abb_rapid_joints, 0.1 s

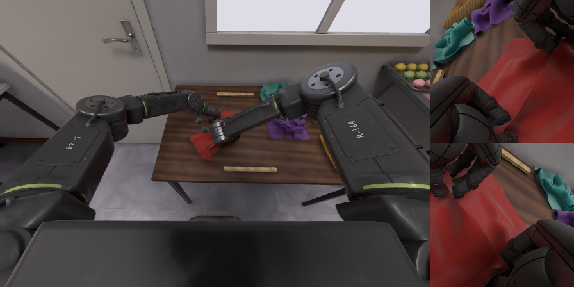R joints 91 11 -129 99 53 -76 137, 499 -61 773, 1 -1 -100, 84 -54 1, 0, tips 14 34 103, 18 45 105, 3 47 105, -10 42 103, -24 43 92. L joints 77 18 -106 62 112 -34 -38, 592 6 773, 0 0 -100, -36 93 -1, 0, tips 14 -32 103, 18 -45 106, 4 -45 105, -11 -39 102, -23 -40 91. Torso joints 683. Base. Head 0 58. Camera 123 0 1339, 53 0 -85, 0 -100 0
T_ROB_R: MoveAbsJ [91.4,10.6,-128.8,98.8,52.9,-76.4,137.0], vmax, fine, tool0;
T_ROB_R: g_MoveTo 0.0;
T_ROB_R: Set_thumb [13.6,33.5,103.1];
T_ROB_R: Set_index [18.5,45.4,105.0];
T_ROB_R: Set_middle [3.2,46.6,104.5];
T_ROB_R: Set_ring [-10.4,41.9,102.6];
T_ROB_R: Set_little [-23.6,43.2,91.8];
T_ROB_L: MoveAbsJ [76.8,17.5,-105.7,62.0,111.5,-33.8,-38.2], vmax, fine, tool0;
T_ROB_L: g_MoveTo 0.0;
T_ROB_L: Set_thumb [14.1,-32.4,103.3];
T_ROB_L: Set_index [18.1,-44.9,105.6];
T_ROB_L: Set_middle [3.8,-44.6,104.6];
T_ROB_L: Set_ring [-11.0,-39.3,102.5];
T_ROB_L: Set_little [-23.3,-40.4,91.5];
Set_torso [682.9];
Set_base [0.0,0.0,0.0];
Set_head [0.1,57.9];

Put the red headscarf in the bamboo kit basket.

T_ROB_R: MoveAbsJ [92.1,10.8,-128.5,99.2,53.4,-76.7,136.6], vmax, fine, tool0;
T_ROB_R: Set_thumb [14.2,47.0,97.6];
T_ROB_R: Set_index [17.4,35.3,101.1];
T_ROB_R: Set_middle [3.5,42.8,102.8];
T_ROB_R: Set_ring [-10.1,40.8,102.2];
T_ROB_R: Set_little [-22.6,42.2,91.8];
T_ROB_L: MoveAbsJ [77.4,17.9,-105.8,62.7,111.4,-34.0,-37.7], vmax, fine, tool0;
T_ROB_L: Set_thumb [14.1,-47.2,97.4];
T_ROB_L: Set_index [16.9,-34.0,101.3];
T_ROB_L: Set_middle [3.9,-39.8,102.6];
T_ROB_L: Set_ring [-10.9,-39.4,102.3];
T_ROB_L: Set_little [-23.3,-39.4,91.5];
Set_head [0.2,57.8];
